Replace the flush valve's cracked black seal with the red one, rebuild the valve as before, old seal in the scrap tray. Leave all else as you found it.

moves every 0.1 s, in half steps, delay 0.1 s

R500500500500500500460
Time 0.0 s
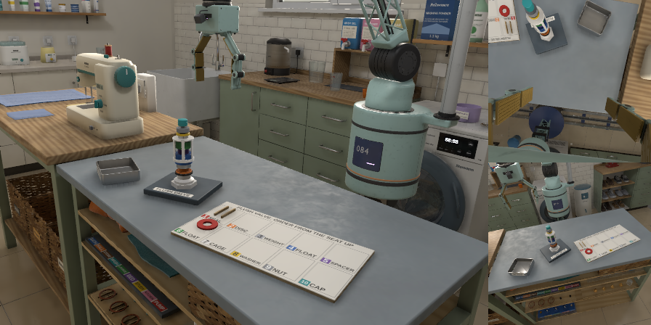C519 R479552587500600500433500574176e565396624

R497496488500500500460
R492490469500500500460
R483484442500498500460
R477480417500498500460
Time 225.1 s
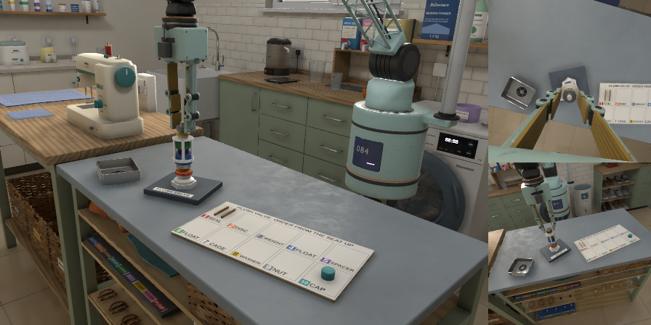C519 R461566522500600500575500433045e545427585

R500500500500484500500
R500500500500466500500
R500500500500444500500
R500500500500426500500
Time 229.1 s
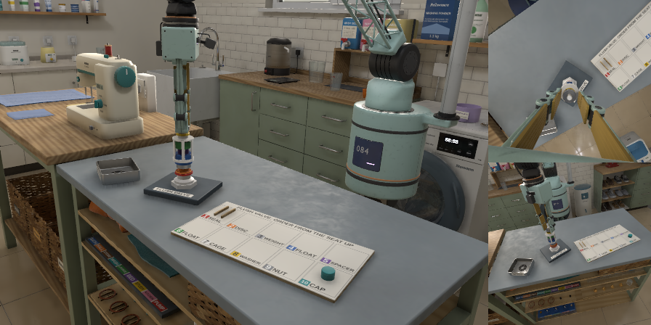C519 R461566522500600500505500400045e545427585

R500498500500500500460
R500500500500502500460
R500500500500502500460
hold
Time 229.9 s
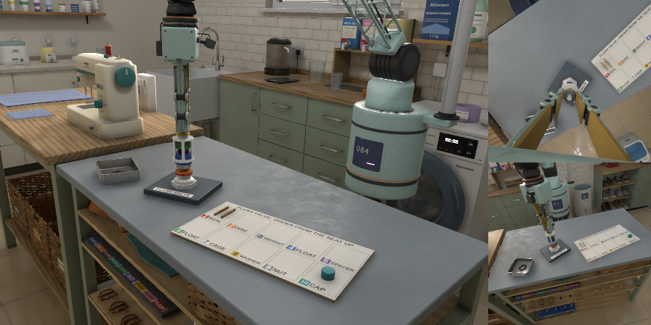C519 R461566522500600500505500400032e545426585

R500500500500562500500
R500500500500580500500
R500500500500584500500
R500500500500582500500
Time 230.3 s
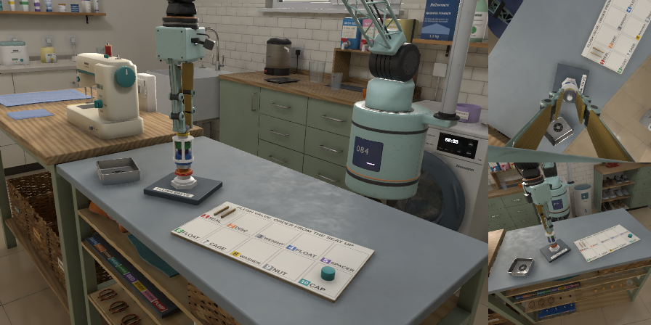C519 R461566522500600500462500407032e545426585

R500500500500584500500
R500500500500584500500
R500500500500584500500
R500500500500584500500
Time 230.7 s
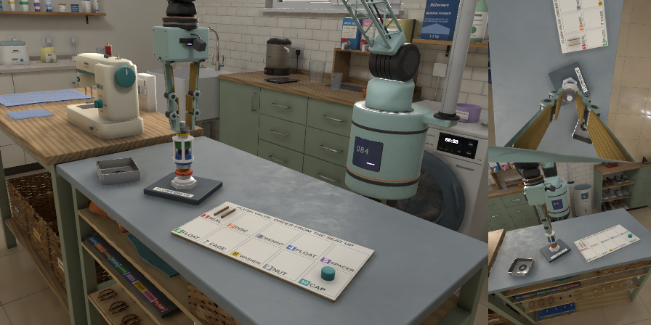C519 R461566522500600500416500445032e545427585

R500500500500584500500
R500500500500582500500
R500500500500584500500
R500500500500584500500
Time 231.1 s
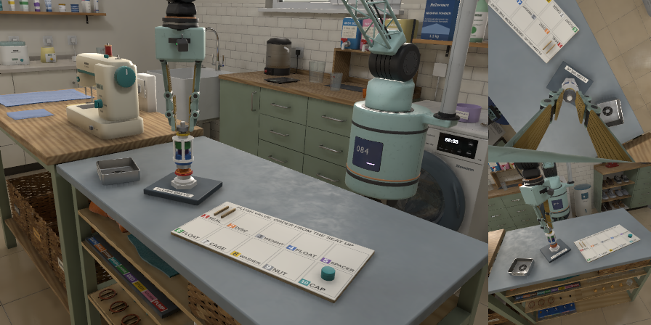C519 R461567522500600500400500502032e545427585

R500500500500584500500
R500500500500584500500
R500500500500584500500
R500500500500584500500
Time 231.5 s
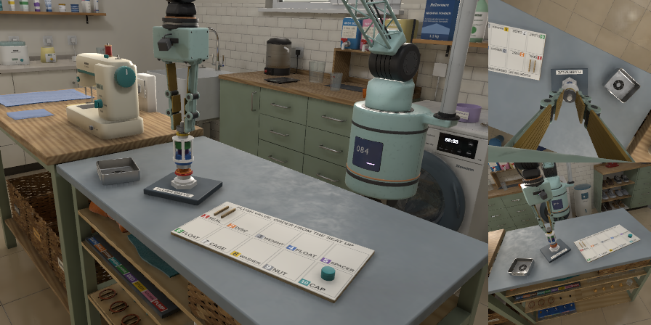C519 R461567522500600500419500559032e545427585

R500500500500582500500
R500500500500584500500
R500500500500584500500
R500500500500584500500
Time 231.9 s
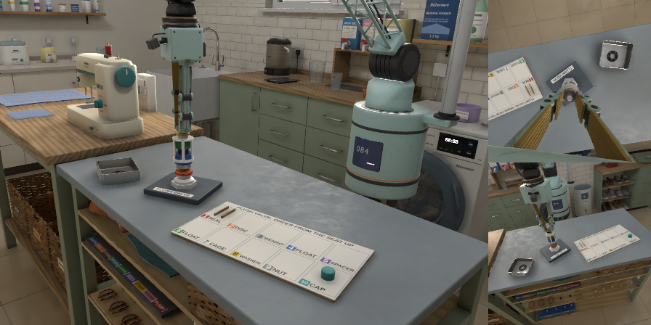C519 R461567522500600500467500594032e545427585

R500500500500584500500
R500500500500584500500
R500500500500584500500
R500500500500584500500
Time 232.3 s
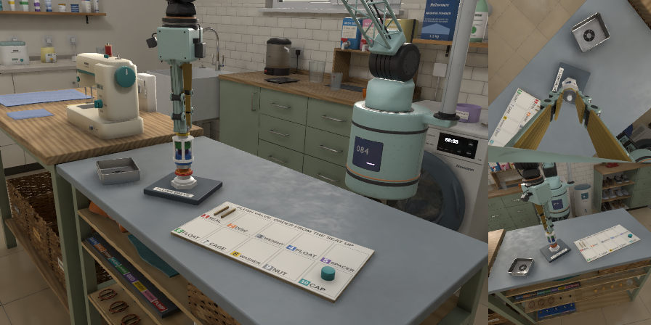C519 R461567522500600500526500597032e545427585

R500500500500584500500
R500500500500584500500
R500500500500582500500
R500500500500582500500
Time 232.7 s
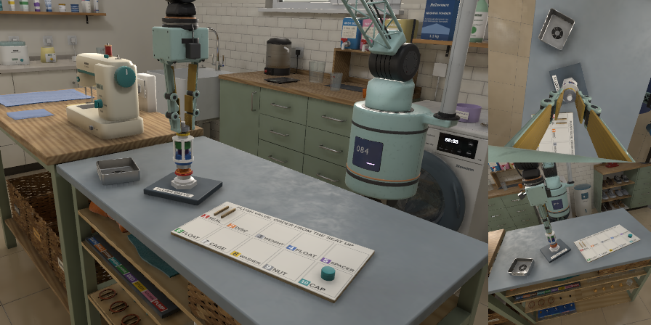C519 R461567522500600500577500564032e545427585

R500500500500584500500
R500500500500584500500
R500500500500584500500
R500500500500584500500
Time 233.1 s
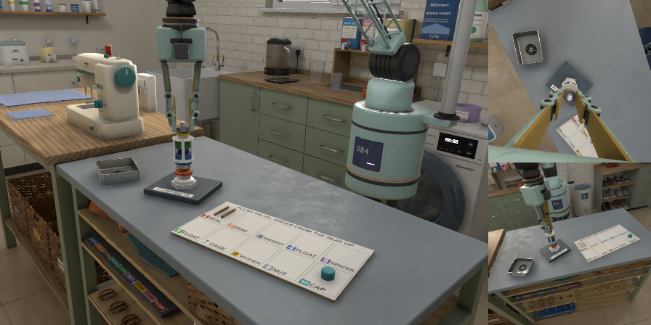C519 R461567522500600500600500510032e545427585

R500500500500584500500
R500500500500584500500
R500500500500584500500
R500500500500566500500
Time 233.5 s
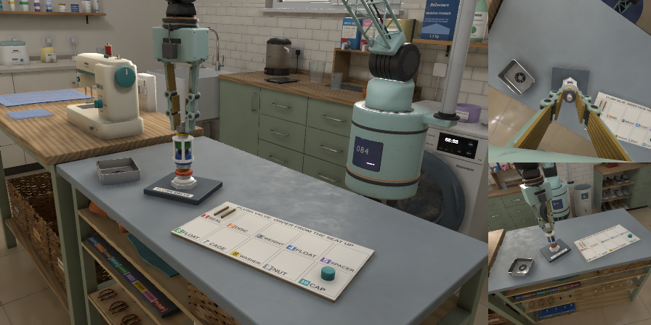C519 R461567522500600500587500451032e545427585

R500500500500534500500
hold
hold
R500500500500500500513
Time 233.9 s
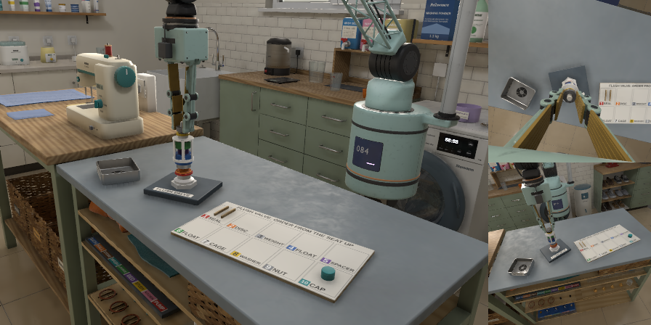C519 R461567522500600500574500433032e545427585

hold
hold
hold
R500500500500496500500
